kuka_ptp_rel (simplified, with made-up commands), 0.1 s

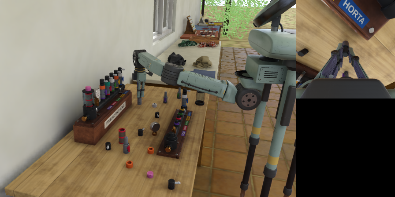R joints -1 103 95 63 76 92 89, 779 -329 888, 0 0 -100, 49 -87 0, 13. Torso joints 616. Base. Camera 559 1189 1459, 10 -93 -36, -99 -12 2

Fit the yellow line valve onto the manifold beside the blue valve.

PTP_REL {A1 -1.85, A2 0.64, A3 -1.01, A4 3.42, A5 -0.50, A6 0.37, A7 2.37}
GRIP(6.8)
